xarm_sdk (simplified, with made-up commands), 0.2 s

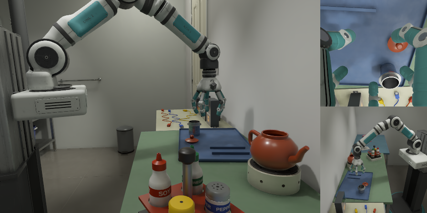R 675 5 157, 0 -1 -100, -26 97 -1, 92, tips 0 -54 146, 51 -17 146, 32 44 147, -32 43 147, -51 -16 147. Base. Camera 182 -820 348, 30 94 -17, 95 -31 -4
arm.set_servo_cartesian([675.3, 5.3, 157.0, -179.7, -0.2, -165.0])
arm.set_gripper_position(494)
arm.move_thumb(0.0, -54.0, 146.2)
arm.move_index(51.0, -16.9, 146.2)
arm.move_middle(31.9, 43.6, 146.5)
arm.move_ring(-32.0, 43.4, 146.6)
arm.move_little(-51.1, -16.5, 146.5)
base.move(0.0, 0.0, 0.0)

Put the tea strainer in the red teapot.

arm.set_servo_cartesian([676.2, 58.4, 144.9, -179.9, -0.1, -165.0])
arm.set_gripper_position(498)
arm.move_thumb(0.0, -54.2, 146.2)
arm.move_index(51.3, -17.1, 146.2)
arm.move_middle(32.3, 44.1, 146.5)
arm.move_ring(-32.3, 44.0, 146.6)
arm.move_little(-52.1, -16.6, 146.5)
